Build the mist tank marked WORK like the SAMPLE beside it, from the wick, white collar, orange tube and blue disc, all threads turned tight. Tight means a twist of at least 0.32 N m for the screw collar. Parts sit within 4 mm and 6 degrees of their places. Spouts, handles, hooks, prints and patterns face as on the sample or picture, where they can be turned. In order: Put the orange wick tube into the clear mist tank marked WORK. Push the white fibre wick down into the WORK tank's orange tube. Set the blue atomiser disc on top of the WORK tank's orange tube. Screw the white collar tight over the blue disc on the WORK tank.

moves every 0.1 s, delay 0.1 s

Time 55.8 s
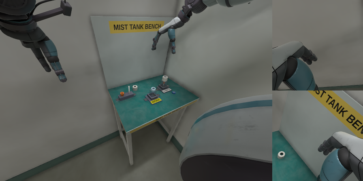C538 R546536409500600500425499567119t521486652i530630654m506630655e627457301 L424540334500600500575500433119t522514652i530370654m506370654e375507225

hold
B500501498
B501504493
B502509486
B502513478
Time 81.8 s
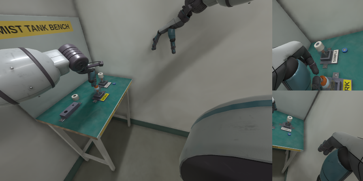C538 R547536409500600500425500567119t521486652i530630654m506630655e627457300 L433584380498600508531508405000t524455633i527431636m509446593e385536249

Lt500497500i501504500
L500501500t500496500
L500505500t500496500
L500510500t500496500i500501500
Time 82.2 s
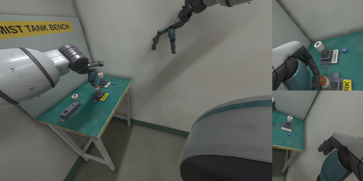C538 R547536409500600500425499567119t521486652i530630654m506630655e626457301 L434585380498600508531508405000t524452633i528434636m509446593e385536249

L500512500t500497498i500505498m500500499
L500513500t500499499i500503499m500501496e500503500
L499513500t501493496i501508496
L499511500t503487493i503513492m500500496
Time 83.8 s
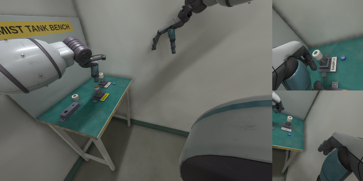C538 R546536409500600501425499567119t521486652i530630654m506630655e626457301 L438578390499600506526507404019t524470634i525414635m509446592e390533256

L521501545500508501500e535502534
L520512542500508500500e536506533
L518522538500508500500
L514534530501507500500
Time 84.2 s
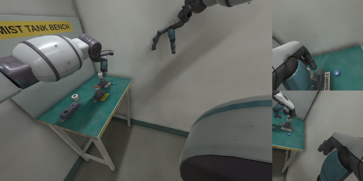C538 R546536409500600501425500567119t521486652i530630654m506630655e626457301 L448582410499600504512505401022t524471633i525413635m509445593e410536274

L511542523501507500500
L508543518500507500500
L506538515500506500500e517521509
L504530509501504500500e510515506
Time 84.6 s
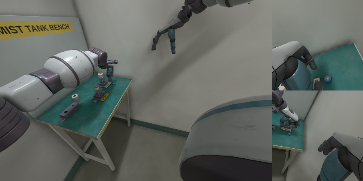C538 R546536409500600501425500567119t521486652i530630654m506630655e627457300 L453599418500600504502504400022t524471633i525413635m509445593e419546280

L502521504501503500500
L500511501
hold
L500500500
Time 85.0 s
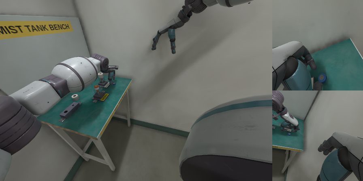C538 R547536409500600501425499567119t521486652i530630654m506630655e627457301 L453605419500600505500505400022t524471633i525413635m509445593e421549280

hold
L500501501
L501507505
L501514509
L501517507
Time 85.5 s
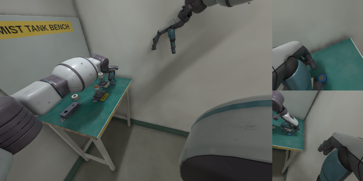C538 R546536409500600501425499567119t521486652i530630654m506630655e627457301 L454607421501600504500504400022t524471633i525413635m509445593e424551282

L500516503
L500515500
L500512500
L500507500
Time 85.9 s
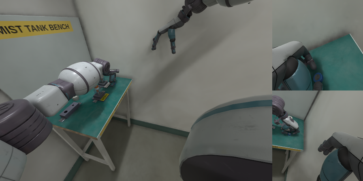C538 R547536409500600500425500567119t521486652i530630654m506630655e627457301 L454613422501600504500504400022t524471633i525413635m509445593e425555282

Lt500498500i500502499
Lt500495501i501505500
hold
Li501505500
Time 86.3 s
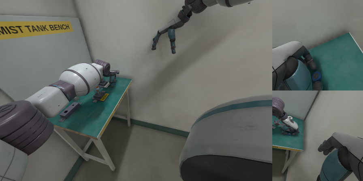C538 R546536409500600501425499567119t521486652i530630654m506630655e626457301 L454614422500600504500504400018t524469633i525416635m509445593e425555283

Li500505500
Li500505500
Lt500498500i500505500
Lt501497500i501505500
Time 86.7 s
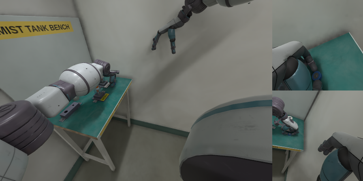C538 R546536409500600501425499567119t521486652i530630654m506630655e626457301 L454614422500600504500504400013t524467633i526421635m509445593e425555283

Lt501500500i500501500
Lt501498499i501502499m500500498
Lt501496499i501504498m500501496
Lt501495499
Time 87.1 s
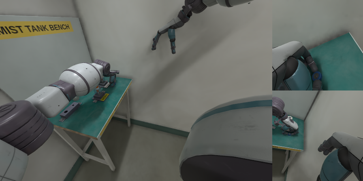C538 R546536409500600501425499567119t521486652i530630654m506630655e626457301 L454614422500600504500504400011t524466633i527423635m509445592e425555283

Lt500495499i500506498m500500496
Lm500500496
Li501506498m500500496
hold
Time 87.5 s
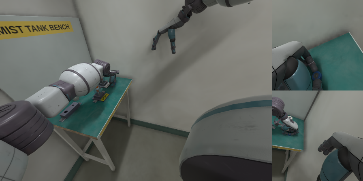C538 R546536409500600501425499567119t521486652i530630654m506630655e626457301 L454614422500600505500505400010t524464633i526423635m509446587e425555283

Lm500500496
L500503501
L500499501m500500496
L500494501
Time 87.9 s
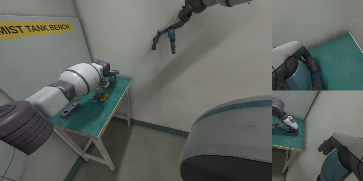C538 R546536409500600501425499567119t521486652i530630654m506630655e626457301 L454614422500600505500505400010t524464633i527423635m509446582e425555283

L500488500m500499497e498491501
L499481498e495486500
L497470492500497500500
L493462485500494500500
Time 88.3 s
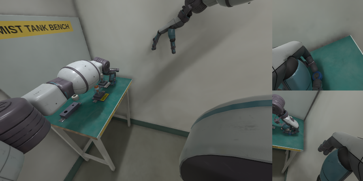C538 R547536409500600500425500567119t521486652i530630654m506630655e627457300 L454607421500600505500505400010t524465633i527423635m509445579e422549281

L490455481500493500500
L488453477499492500500e475470484
L485459469499492500500e469471478
L482469460500491500500e462478471
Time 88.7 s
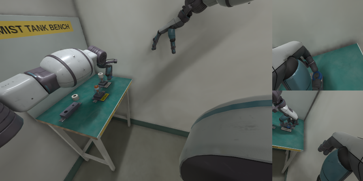C538 R546536409500600500425499567119t521486652i530630654m506630655e627457301 L449588413499600505512505401010t524465633i527423635m509445579e410538274

L478482454499491500500e460486466
L476490451499492499500e461490464
L476494453499493499500e464493463
L479496457498493500500e471494467
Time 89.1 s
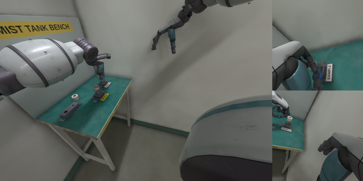C538 R547536409500600500425499567119t521486652i530630654m506630655e627458301 L439581393499600506524506403010t524465633i527423635m509445579e393533258

L485499468498494500500e480497476
L490501479499496500500e487499484
L495503490
hold
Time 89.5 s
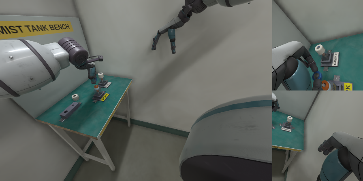C538 R547536409500600500425499567119t521486652i530630654m506630655e627457301 L433580380498600505532506405010t524465633i527423635m509445579e386532251

hold
L500500500499500500500
L500501500
L500508500
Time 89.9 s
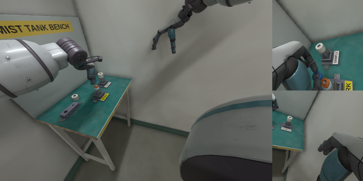C538 R547536409500600500425499567119t521486652i530630654m506630655e627457300 L433580380498600504531505405010t524465633i527423635m509445579e386532251

L500516500
L500518500
L501516500
L501512499
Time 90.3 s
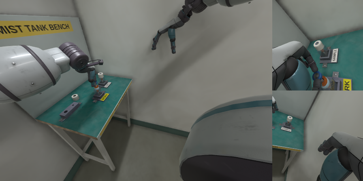C538 R547536409500600500425500567119t521486652i530630654m506630655e627457300 L433585380498600504531504405010t524465633i527423635m509445579e386535251

L500508499
L499507500e499501498
L500507500i500504498
Lt500499500i500501500
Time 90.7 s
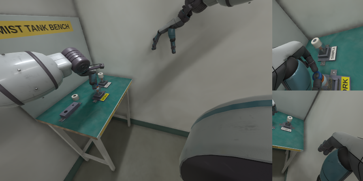C538 R547536409500600501425499567119t521486652i530630654m506630655e627457301 L433590380498600504531504405010t524464633i527423635m509445579e386537251

Lt500501500i501500500
Li501500500
Lt500502500i500500499
L500502500i499499500
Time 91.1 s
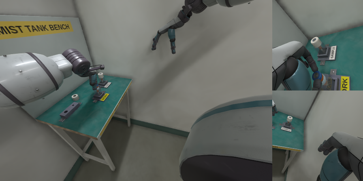C538 R546536409500600500425499567119t521486652i530630654m506630655e626457301 L433590380498600504531505405012t524465633i527422636m509445579e386538251

Lt500504500i499497500
Lt500508502i498491500m500501504
Lt500507500i499491500m500500507
Lt500502500i499494500m500500507
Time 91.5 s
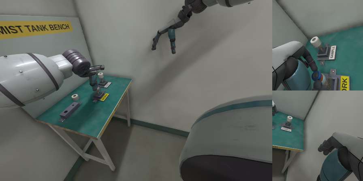C538 R546536409500600500425500567119t521486652i530630654m506630655e627457301 L433591380498600504531504405020t524471634i525416635m509446581e386538251

Lt500498499i500499500m500500508
Lm500500507
hold
Lm500500503
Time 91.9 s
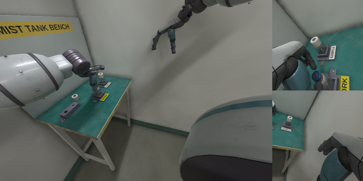C538 R546536409500600500425499567119t521486652i530630654m506630655e627457301 L433591380498600504531504405022t524471633i525413635m509446591e386538251

hold
L500499500
L500493499
L501485498499500499500
L501479497498500499500
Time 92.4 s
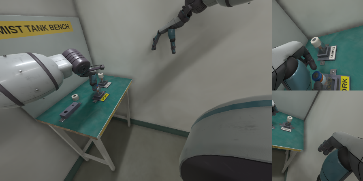C538 R547536409500600500425500567119t521486652i530630654m506630655e627457300 L434589380499600504531504405021t524471633i525413635m509446593e386536251

L501476497497500499500
L501479498e501485500
L501485498498500500500
L500492499
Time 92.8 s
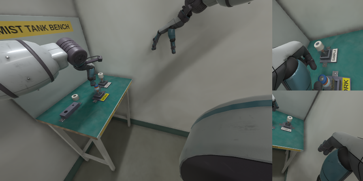C538 R547536409500600500425500567119t521486652i530630654m506630655e626457301 L434580379500600501531501405021t524471633i525413635m509446593e386531251

hold
L500500500
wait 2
Lt501503504i500495506m499500505
Lt501514515i501482517m499497525
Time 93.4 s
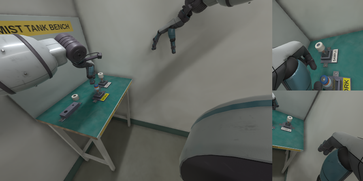C538 R547536409500600500425499567119t521486652i530630654m506630655e627457300 L434578378500600500531500405021t524471633i525413635m509446593e387530251

Lt500526520i503468519m498472551
Lt500537514i504468511m500434554
Lt499530505i507478502m501435536
Lt497517499i506490499m503451511
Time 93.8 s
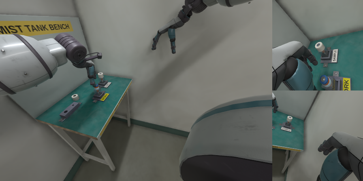C538 R547536409500600500425500567119t521486652i530630654m506630655e627457300 L434578378500600500531500405091t524503654i528378655m507405651e387530251

Lt497506498i505495499m502478500
hold
L499501500t499498501i501503501m500502500
L495501499500497499500t500495501i500506500m500509500
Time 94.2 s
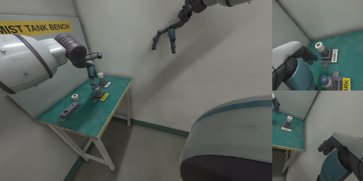C538 R547536409500600500425499567119t521486652i530630654m506630655e627457300 L434578378500600500531500405119t522513652i534371654m509370654e387530251

L489503498500493499500t500491501i500509500m500512500
L482506497500488500500t500489501i500510500m500511500
L477509497500484500500t500489501i500509500m500511500
L474510496500482500500t500489500i500510500m500511500
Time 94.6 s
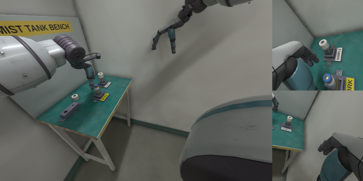C538 R547536409500600500425499567119t521486652i530630654m506630655e627457301 L428580377500600500544500410099t522503653i534383655m509384655e386531250

L473511496500482501500t500489500i500511500m500511500e499499498
L473511496500482501500t500489500i500511500m500511500e500499500
L473510496500482500500t500489500i500511500m500511500e500501500
L473511495500481500500t500490500i500511500m500510500e501503502
